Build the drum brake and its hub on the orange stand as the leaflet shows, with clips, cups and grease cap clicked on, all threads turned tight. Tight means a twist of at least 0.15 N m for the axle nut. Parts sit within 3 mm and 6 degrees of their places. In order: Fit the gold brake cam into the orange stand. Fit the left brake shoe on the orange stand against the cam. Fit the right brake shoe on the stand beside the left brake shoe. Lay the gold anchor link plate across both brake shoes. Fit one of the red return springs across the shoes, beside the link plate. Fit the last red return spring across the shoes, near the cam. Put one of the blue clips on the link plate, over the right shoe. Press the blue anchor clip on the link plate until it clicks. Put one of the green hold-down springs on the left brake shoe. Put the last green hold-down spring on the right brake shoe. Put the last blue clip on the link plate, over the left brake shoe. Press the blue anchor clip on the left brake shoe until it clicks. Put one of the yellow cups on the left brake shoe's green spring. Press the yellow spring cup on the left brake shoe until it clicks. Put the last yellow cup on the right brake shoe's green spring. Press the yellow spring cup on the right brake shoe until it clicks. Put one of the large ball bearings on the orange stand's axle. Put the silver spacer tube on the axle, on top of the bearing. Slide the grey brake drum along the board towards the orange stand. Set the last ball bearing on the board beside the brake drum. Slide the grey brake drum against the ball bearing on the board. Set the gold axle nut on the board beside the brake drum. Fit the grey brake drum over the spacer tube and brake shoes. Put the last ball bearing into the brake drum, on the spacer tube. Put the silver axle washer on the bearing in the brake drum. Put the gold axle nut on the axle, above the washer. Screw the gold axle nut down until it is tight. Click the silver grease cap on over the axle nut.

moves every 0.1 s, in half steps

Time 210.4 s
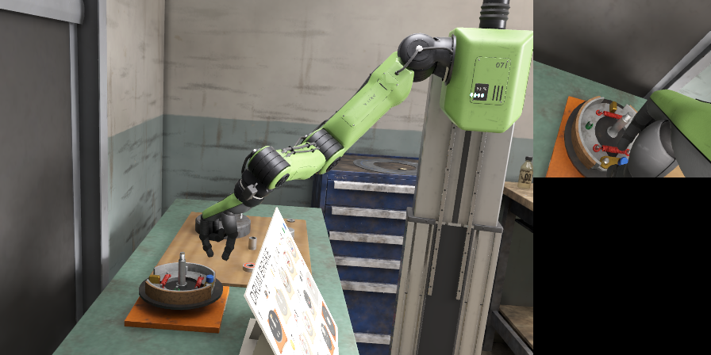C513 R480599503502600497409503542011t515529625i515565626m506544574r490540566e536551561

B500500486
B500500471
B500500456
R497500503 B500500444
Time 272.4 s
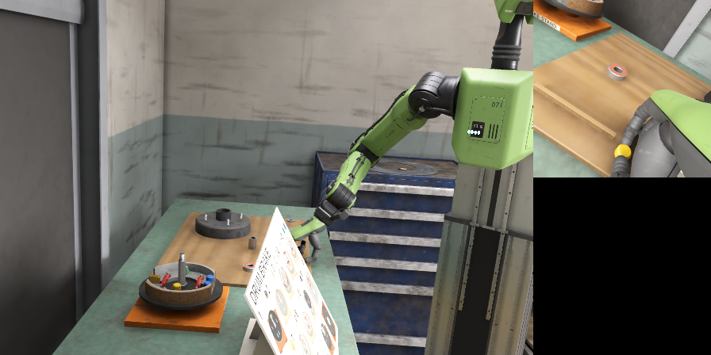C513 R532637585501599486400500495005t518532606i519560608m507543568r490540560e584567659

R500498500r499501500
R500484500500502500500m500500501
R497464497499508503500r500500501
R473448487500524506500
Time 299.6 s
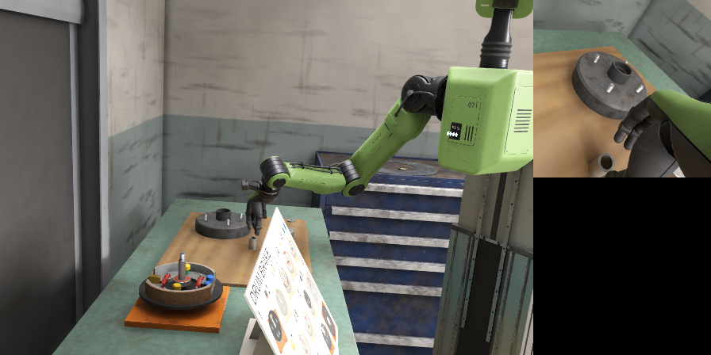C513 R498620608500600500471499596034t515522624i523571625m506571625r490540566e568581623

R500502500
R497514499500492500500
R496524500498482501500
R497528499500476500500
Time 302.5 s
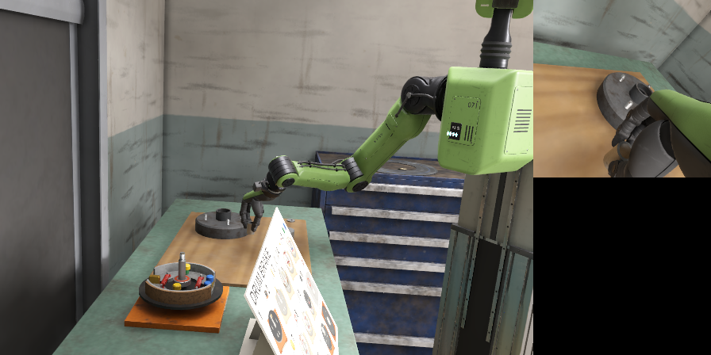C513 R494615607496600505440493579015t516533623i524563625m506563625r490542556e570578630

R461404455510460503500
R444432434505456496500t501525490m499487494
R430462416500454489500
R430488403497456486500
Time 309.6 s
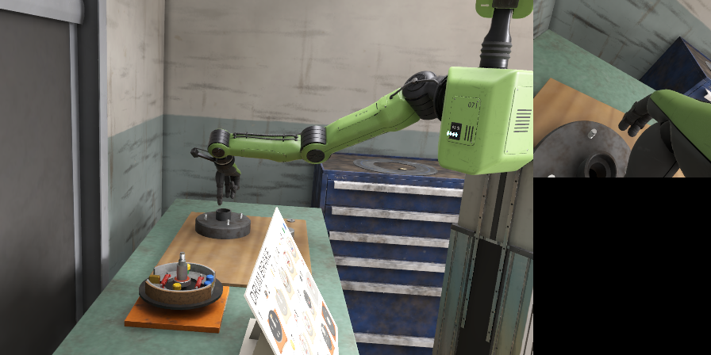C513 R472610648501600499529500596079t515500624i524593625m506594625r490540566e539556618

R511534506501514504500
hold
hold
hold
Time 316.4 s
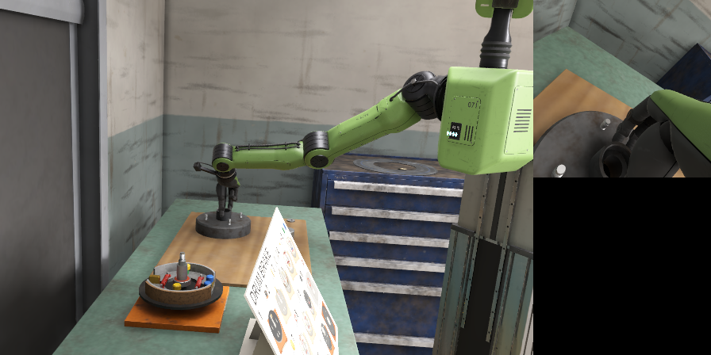C513 R471619649501600501515499599046t514508624i524568626m504568626r490543556e541560618

Rt500497500i500503500m500503500
Rt500496499i499511499m500511499r500499502
Rt501491499i499519499m501519499r500499505
Rt501494500i500517500m502517500r500499505
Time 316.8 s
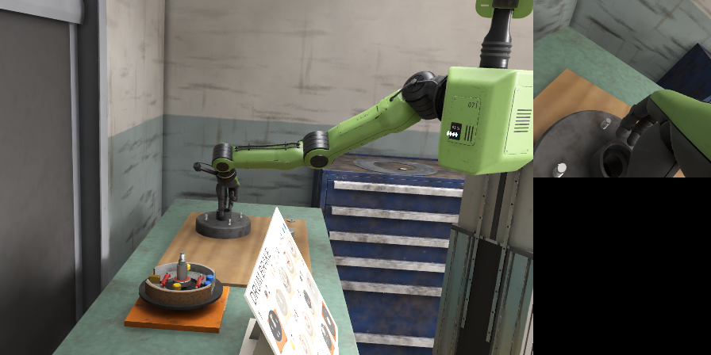C513 R471619649501600500515499599067t515501624i523584626m504583625r490542559e541560618

Rt500500501i500510500m502510500r500499506
Rt500504501r500499505
R502488499502502499500t500504500m501501500r500499504
R500468500502504499500
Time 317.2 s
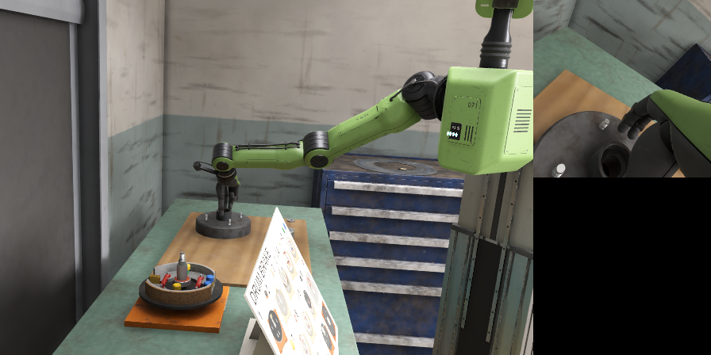C513 R471618649501600501516499599071t515504624i523590626m506589625r490541565e541560618

R500464500502504499500
R500480500
hold
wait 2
Rt500498500i500502500m500501500r500500501
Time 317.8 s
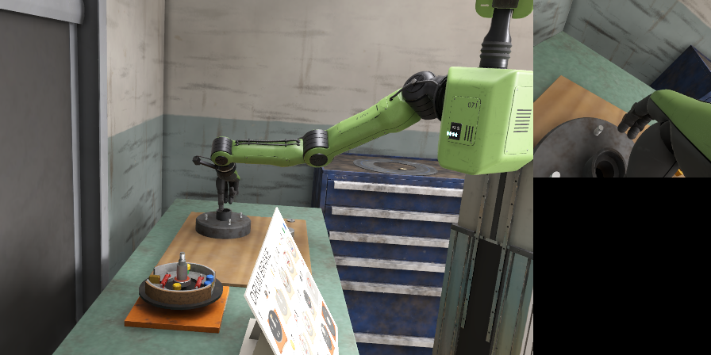C513 R471614649501600502517498598071t515504624i523590626m506589625r490540566e541559619

Rt500493500i499508500m499505500r500498514
Rt500488500i498510500m499511500r498510539
Rt500487499i498513499m498514500r496547553
Rt500491499m498511500r496564538
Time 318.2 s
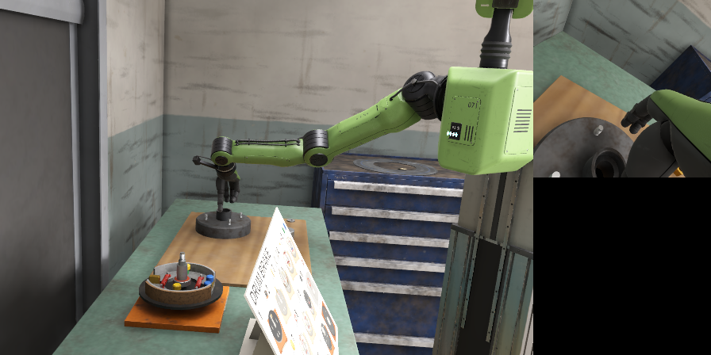C513 R471614649501600502517498598096t515490624i522603625m505603626r487567618e541559619

Rr500547514
Rr501524499
Rr501510498
hold
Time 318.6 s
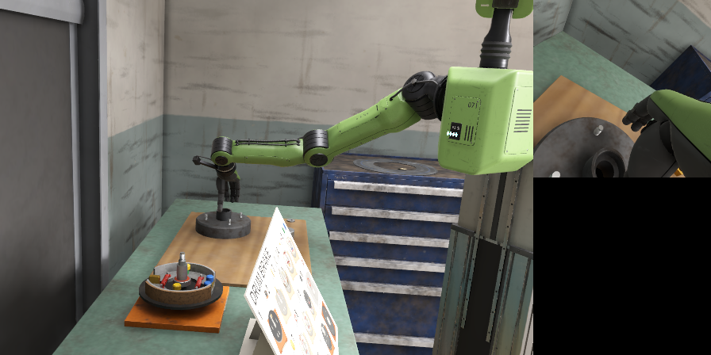C513 R471614649501600502517498598096t515488623i521605624m504606626r487605622e541559619

hold
Rr500501500
hold
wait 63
R495514498498496501500t500504501i500497501m500499500r500498500
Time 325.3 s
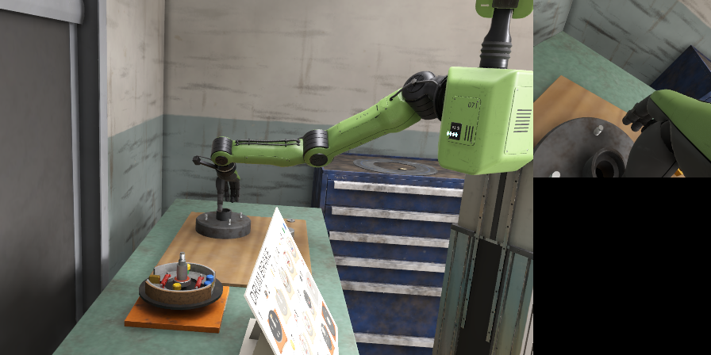C513 R471614649501600502517498598096t515488623i521605624m504606626r487607621e541559619

R490528495496490501500t500516501i500486501m500490499r500489500
R490532495496486501500t500516501i500484501m500489499r500488500
R493528498499486503500t500507501m500489500r500488500
R497526499501488502500t500503500r500495500
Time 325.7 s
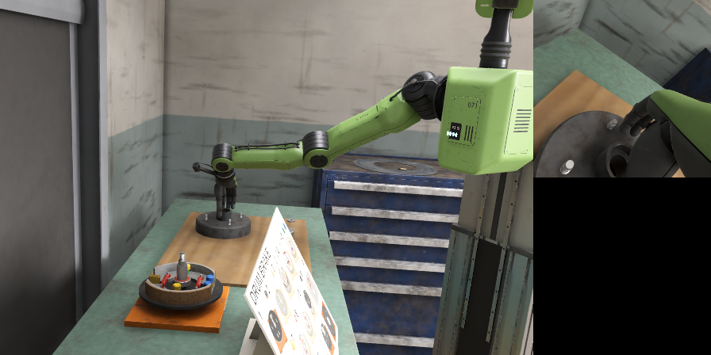C513 R469620648501600500510500600075t515503624i521591625m504596625r488596621e541560617

R500522500500490500500t500502500m500495500r500495500
R500512500t500505500i500498500m500501500
Rt500510500i500495500m500499500
Rt501500500i499500500m500498500
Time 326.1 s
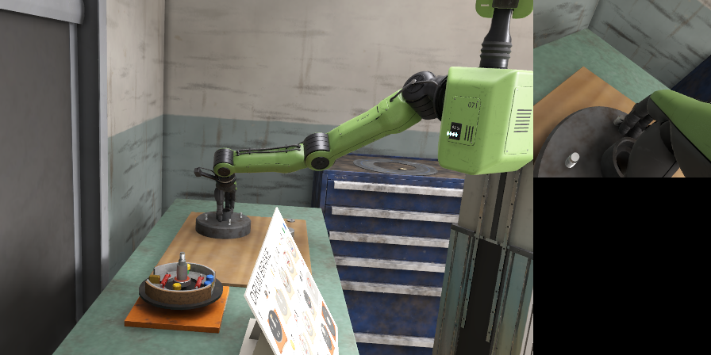C513 R469623649500600500504500600067t515508624i521587625m504592625r488589621e542561617

Rt500502500i500496500m500495500r500496500
Rt500504500i500495500m500495500r500495500
Rt500504500m500495500r500495500
Rt500504500i500495500m500495500r500495500
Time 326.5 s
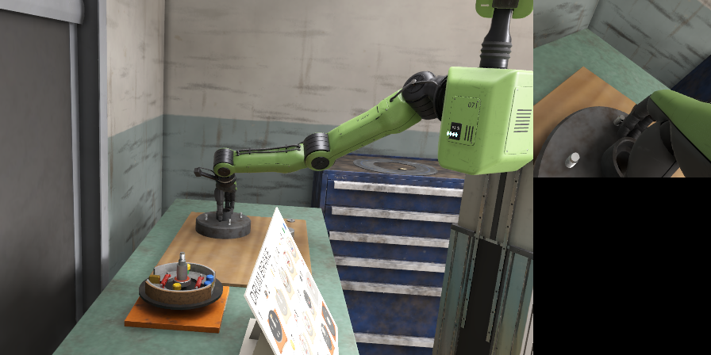C513 R469623649500600500504500600057t515512625i521582625m504586625r488585621e542561617

Rt500503500i500495500m500495500r500495500
Rt500504500i500495500m500495500r500495500
Rt500499500i500495500m500495500r500495500
Rt500498500i500495500m500495500r500495500
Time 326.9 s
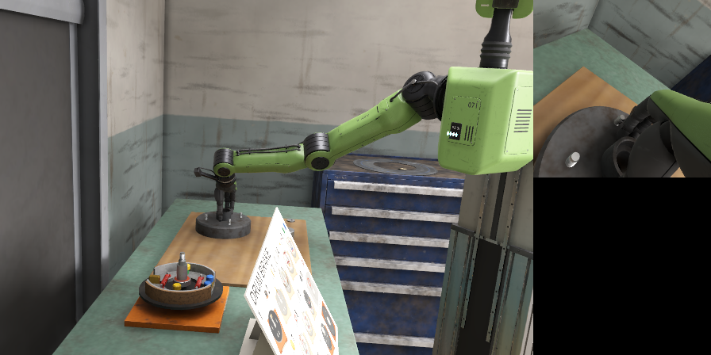C513 R469623648500600500504500600050t515513625i521576625m504580625r488578621e542561617

Ri500495500m500495500r500495500
Ri500495500m500495500r500495500
Ri500495500m500495500r500495500
Ri500495500m500495500r500495500
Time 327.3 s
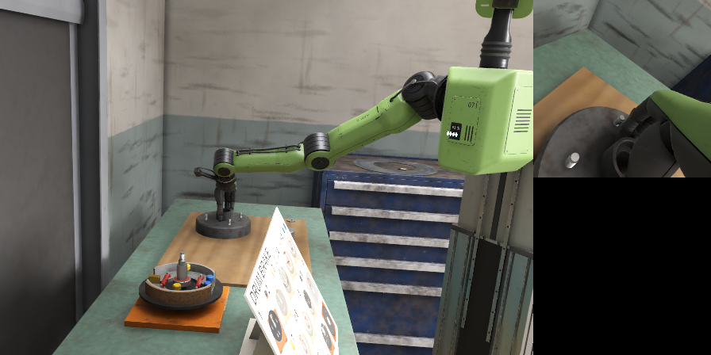C513 R469623649500600500504500600046t515511625i521570626m504573625r488572621e542561617

Rt500502500i500499500m501500500r500495500
Rt501516498i500492498m500497499r500496500
Rt502530494i499485495m500493497
Rt503539489i499479493m500488496
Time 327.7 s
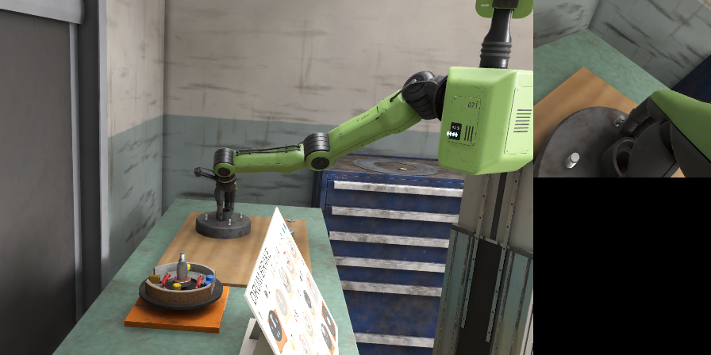C513 R469623648500600500504500600041t515514624i521569625m504573625r488567622e542561617

R502500499i499479493r500494498
Rt503539489i499477493m501485496
R502500499500500500500i499477492
R503500501
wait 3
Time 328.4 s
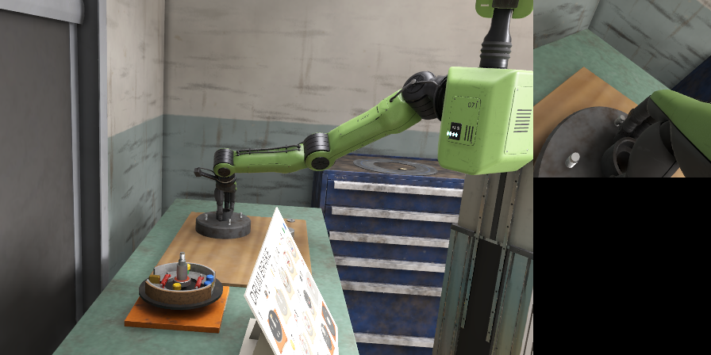C513 R469623649500600500504500600040t515515624i523567625m504572625r487565621e542561617

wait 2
R502498499
R502496499
R502494499
hold
R502492499500502500500
R502488499
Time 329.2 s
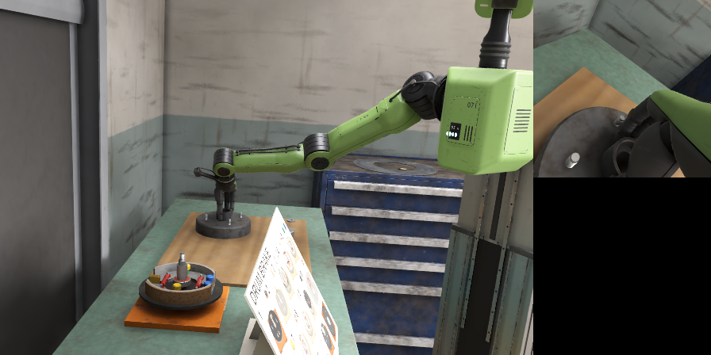C513 R469623649501600500504500600040t515515625i523567625m504572626r487566621e542561617

R502486499
R502484499501502502500
R502482499
R501480497501502502500
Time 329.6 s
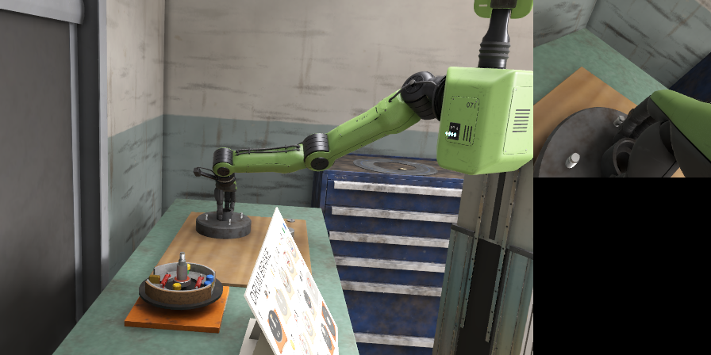C513 R469623649501600500505500600039t515515625i523567625m504572626r487566621e542561617

hold
R499482498
hold
hold
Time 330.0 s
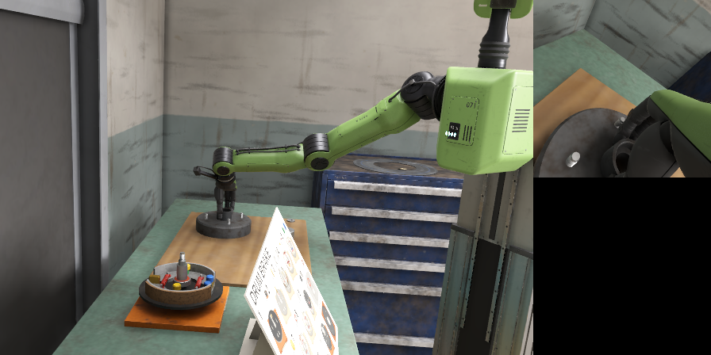C513 R469622649500600500506500600039t516515625i523566625m504572626r487566621e542561618

R501486497
R501486497500500500500
hold
R503484497
R503482497
hold
R501484497500502500500t501539488i497479493m501484494r502495499
